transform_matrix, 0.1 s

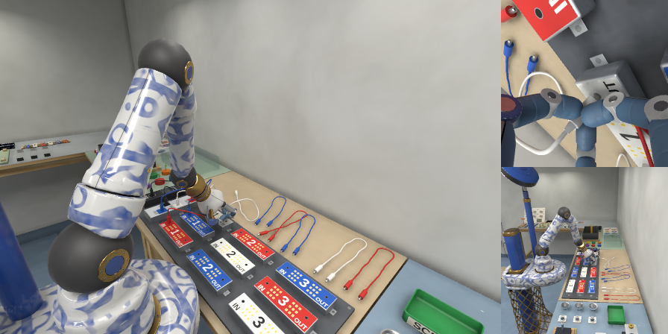R 469 213 50, 59 -1 -81, -36 89 -27, 5, tips 0 -11 134, 5 3 128, -12 9 133. Base. Camera 42 -385 538, 62 69 -37, 75 -66 1
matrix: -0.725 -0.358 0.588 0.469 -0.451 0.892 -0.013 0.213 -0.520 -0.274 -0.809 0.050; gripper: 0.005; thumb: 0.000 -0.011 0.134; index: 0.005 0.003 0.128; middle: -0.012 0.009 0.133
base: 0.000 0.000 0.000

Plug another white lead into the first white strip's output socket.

matrix: -0.741 -0.377 0.556 0.463 -0.457 0.890 -0.006 0.215 -0.492 -0.258 -0.831 0.047; gripper: 0.000; thumb: 0.000 -0.002 0.128; index: 0.003 0.002 0.127; middle: -0.001 0.000 0.125
